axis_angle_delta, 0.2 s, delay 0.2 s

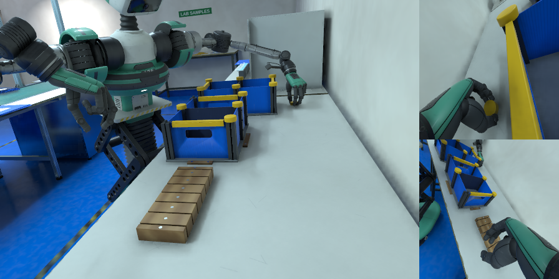R 446 -386 1008, -1 -1 -100, 38 92 -1, 21, tips 15 28 125, 24 64 126, 7 65 125, -10 40 66, -21 39 60. L 422 585 819, 0 -2 -100, -87 49 0, 28, tips 15 -22 124, 24 -64 125, 6 -67 125, -10 -40 63, -21 -39 57. Base. Camera 1079 -660 1184, -66 66 -35, 73 68 -10

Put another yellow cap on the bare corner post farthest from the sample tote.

right position: 0.0 0.0 0.0; gripper: 2.2; thumb: 0.0 0.0 0.0; middle: 0.0 -0.1 0.0; ring: 0.0 0.0 0.0; little: 0.0 0.0 0.0
left position: 0.3 -3.5 8.8; rotation: 0.97 0.20 0.16 0.3; gripper: 1.3; thumb: 0.1 -1.5 -0.4; index: -0.1 0.5 -0.2; middle: 0.0 0.6 -0.2; ring: 0.0 0.0 -0.4; little: 0.0 0.0 -0.4
base: 0.0 0.0 0.0
